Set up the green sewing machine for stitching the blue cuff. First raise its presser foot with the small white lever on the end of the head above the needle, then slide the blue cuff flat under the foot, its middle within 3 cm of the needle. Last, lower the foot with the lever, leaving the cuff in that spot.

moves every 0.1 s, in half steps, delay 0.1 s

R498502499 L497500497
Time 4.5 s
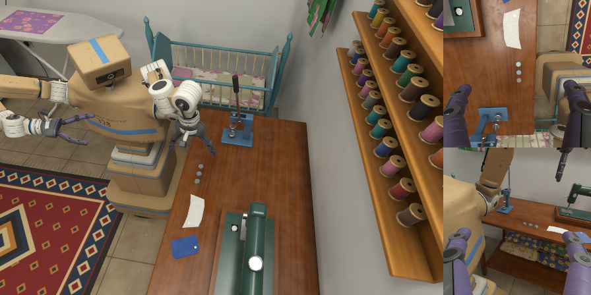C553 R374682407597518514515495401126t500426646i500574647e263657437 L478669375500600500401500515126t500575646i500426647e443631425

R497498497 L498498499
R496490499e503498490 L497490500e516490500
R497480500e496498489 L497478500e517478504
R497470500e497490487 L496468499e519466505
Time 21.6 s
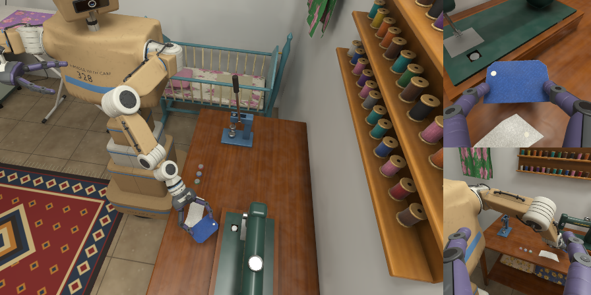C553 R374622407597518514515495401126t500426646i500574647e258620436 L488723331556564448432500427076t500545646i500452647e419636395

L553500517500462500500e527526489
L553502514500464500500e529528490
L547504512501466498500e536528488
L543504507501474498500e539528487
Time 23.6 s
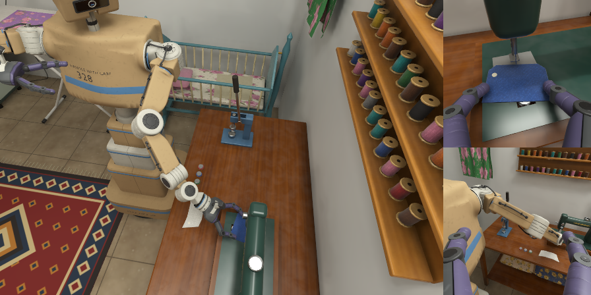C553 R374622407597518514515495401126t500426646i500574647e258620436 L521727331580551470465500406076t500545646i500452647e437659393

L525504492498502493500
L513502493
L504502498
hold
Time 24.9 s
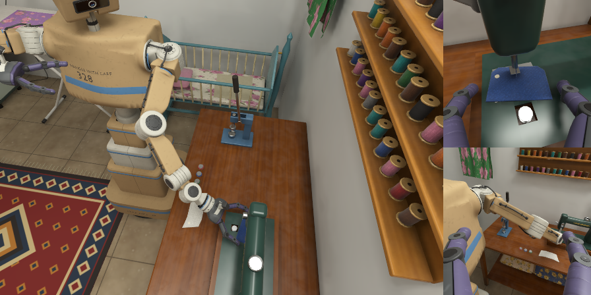C553 R374622407597518514515495401126t500426646i500574647e258620436 L522724330581549468464500407114t500566646i500435647e436658392

L453450536504506508500t500498500
L460436553505508509500e449418500
L486428565506510512500e465412502
L512428571507510513500e494420498
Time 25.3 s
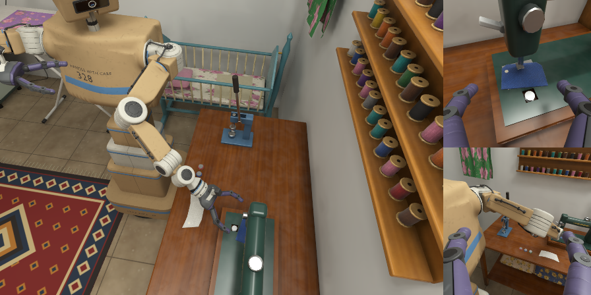C553 R374622407597518514515495401126t500426646i500574647e258620436 L515711340575555464457500410112t500565646i500436647e422641394

Re514496486 L530426571507510513500e517422495
L540428566508508512500e540422492
L556434548505504507500
L570448528
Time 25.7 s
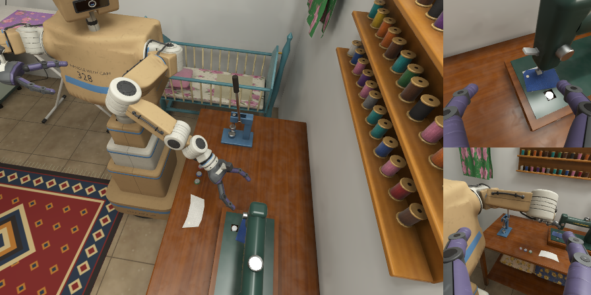C553 R374622407597518514515495401126t500426646i500574647e258621436 L524697354569562462452500412112t500565646i500436647e426625393

L573466508
L567486497
L549504491
L532514492
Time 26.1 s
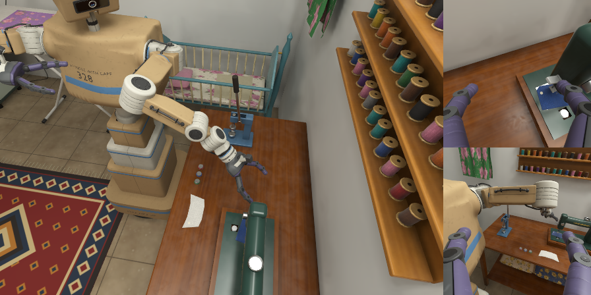C553 R374622407597518514515495401126t500426646i500574647e258621436 L538693354568563463452500412112t500565646i500436647e438623391

L514522496500500500500
L501528498
L497532497
L497530497e525524495
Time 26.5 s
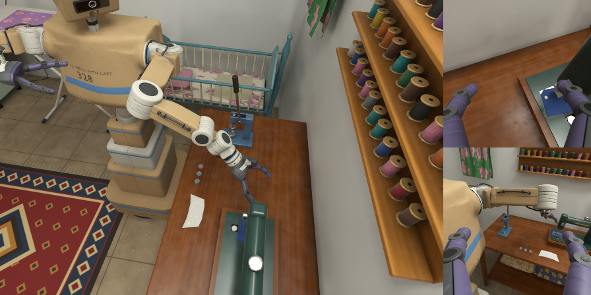C553 R374622407597518514515495401126t500426646i500574647e258621436 L540697354568563463452500412112t500564646i500436647e440626390

L497518497
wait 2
L496504499t500501501
hold
Le537482499
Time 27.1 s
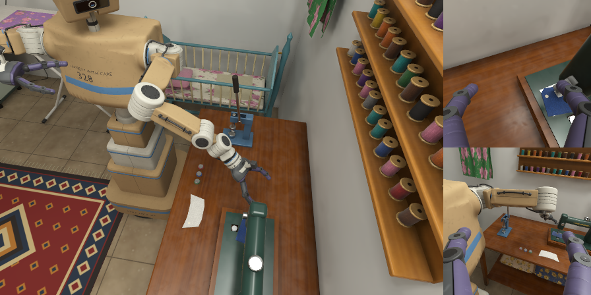C553 R374622407597518514515495401126t500426646i500574647e258621436 L540700354568562462452499412112t500564646i500436647e441629389

Lt500501500e556452504
Le568444509
L497504497e572452512
Le577458516
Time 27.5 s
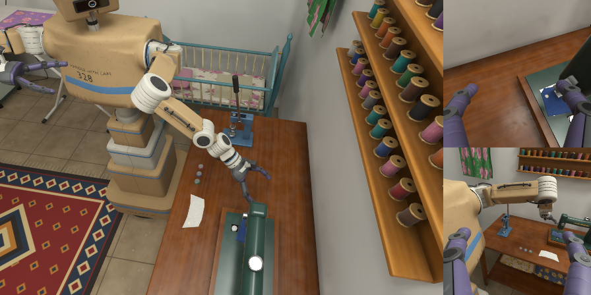C553 R374622407597518514515495401126t500426646i500574647e258621435 L540700354568562462452499412112t500564647i500436647e450617391

Lt500501499e582462520
L492494501e557470518
L485474503t500502499e516476513
L464462507t500501500e468482505
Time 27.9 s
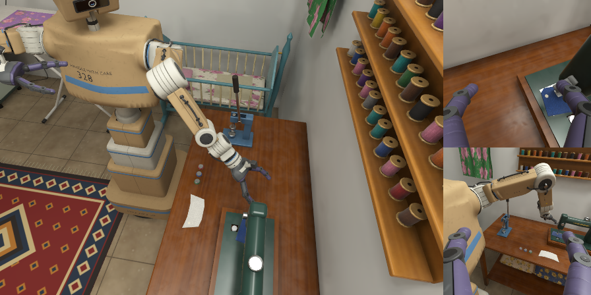C553 R374622407597518514515495401126t500426646i500574647e258621436 L540699354568563462452499412113t500565646i500436647e458608395

L437462508t500499500e432490499
L414472508e406502498
L403478506e391512504
L401482507e399514513
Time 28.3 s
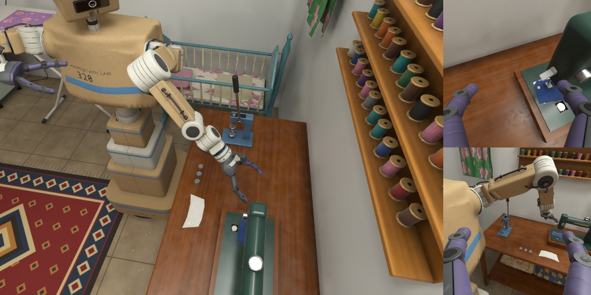C553 R374622407597518514515495401126t500426646i500574647e257620436 L529693356568562462452500413112t500564646i500436647e443606396

L407484507e424500521
L422486507e462484521
L443490503e493476515
L466496501e509486505
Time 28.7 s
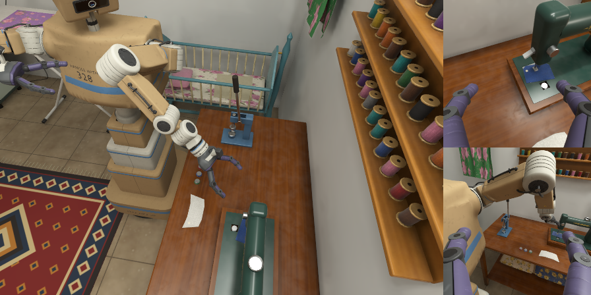C553 R374622407597518514515495401126t500426646i500574647e258620435 L510689358568562462452500412112t500564646i500436647e424605401

Le515494497
L494500498
hold
hold
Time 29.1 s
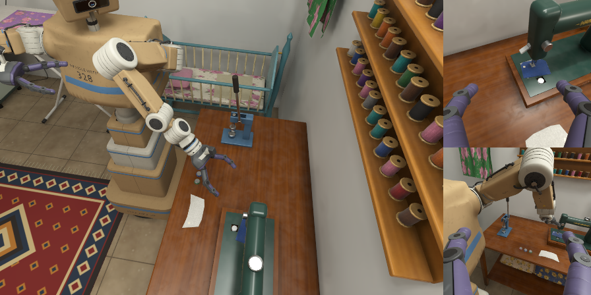C553 R374622407597518514515495401126t500426646i500574647e258620435 L506688358568563463452500412112t500564646i500436647e422602403

hold
L497500497
L495500496
hold
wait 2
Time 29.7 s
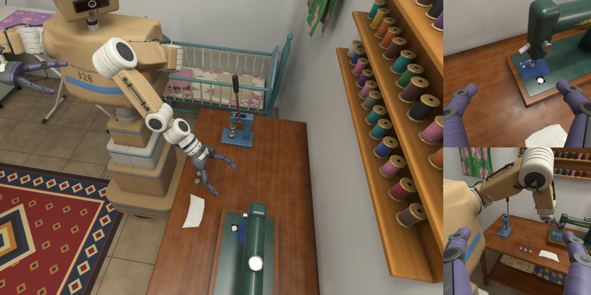C553 R374622407597518514515495401126t500426646i500574647e258620436 L506688358568563463452500412112t500564646i500436647e422602403

hold
hold
hold
hold
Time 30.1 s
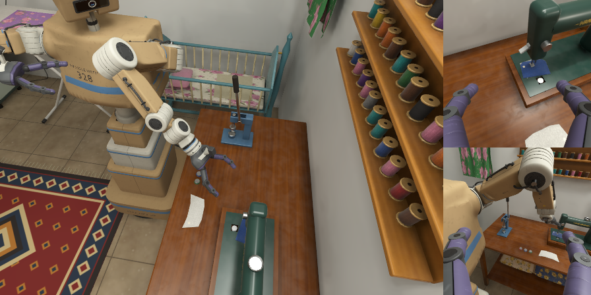C553 R374622407597518514515495401126t500426646i500574647e258620436 L506688358568563463452500412112t500564646i500436647e422602403

hold
hold
hold
hold
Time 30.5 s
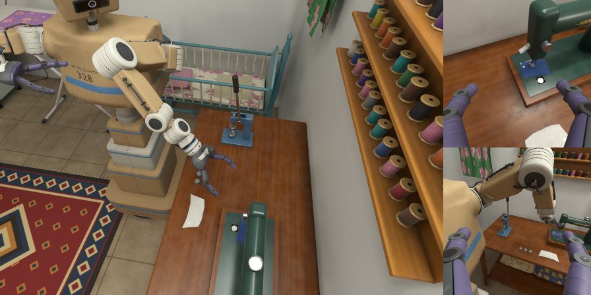C553 R374622407597518514515495401126t500426646i500574647e258620436 L506688358568563463452500412112t500564646i500436647e422602403

done
